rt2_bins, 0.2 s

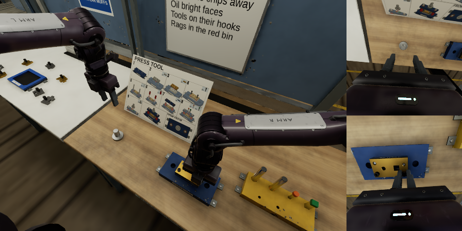R 364 -32 72, 1 0 -100, -32 -95 0, 12. L 553 349 222, 0 0 -100, -34 -94 0, 49. Base. Camera 133 16 668, 65 12 -75, 18 -98 0

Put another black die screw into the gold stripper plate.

0 128 128 128 126 129 38 255 128 128 128 128 128 128 141 128 128 128
